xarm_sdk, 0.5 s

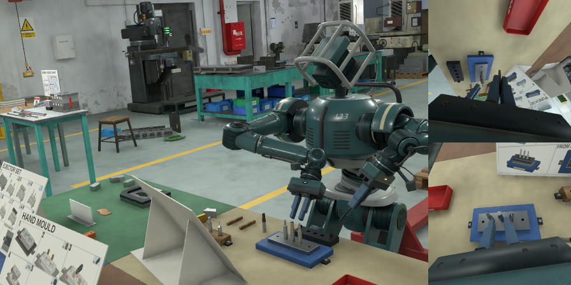R 398 67 114, 68 9 -73, 15 -99 2, 19. L 423 286 209, 39 -47 -79, 91 5 42, 5. Base. Camera 1513 945 703, -65 -72 -23, -73 68 -9
right.set_servo_cartesian([398.2, 67.3, 113.5, 178.3, -43.5, 9.6])
right.set_gripper_position(151)
left.set_servo_cartesian([422.8, 286.1, 209.3, 151.9, 26.6, 79.8])
left.set_gripper_position(41)
base.move(0.0, 0.0, 0.0)

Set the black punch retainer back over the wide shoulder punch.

right.set_servo_cartesian([338.7, 69.6, 124.1, 169.2, -21.4, 41.1])
right.set_gripper_position(379)
left.set_servo_cartesian([422.7, 285.8, 209.3, 151.9, 26.6, 79.8])
left.set_gripper_position(1)
